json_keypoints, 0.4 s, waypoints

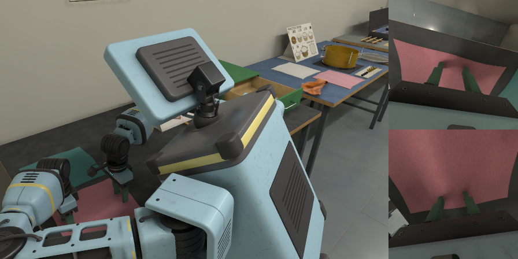R 434 31 16, 0 2 -100, 94 -35 -1, 45. L 505 207 16, 0 0 -100, 94 -35 0, 45. Base. Camera -118 616 749, 37 -78 -51, -90 -44 3
{"right": {"points": [434.7, 29.2, 136.3, 403.6, 42.7, 16.7, 464.8, 19.6, 16.0]}, "left": {"points": [505.2, 207.0, 135.6, 535.9, 195.8, 15.7, 474.6, 218.4, 15.6]}, "base": [0.0, 0.0, 0.000]}

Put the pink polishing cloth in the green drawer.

{"right": {"points": [434.7, 29.2, 130.3, 403.6, 42.7, 10.7, 464.8, 19.6, 10.0]}, "left": {"points": [505.2, 207.1, 129.6, 535.9, 195.8, 9.7, 474.6, 218.4, 9.6]}, "base": [0.0, 0.3, 0.000]}
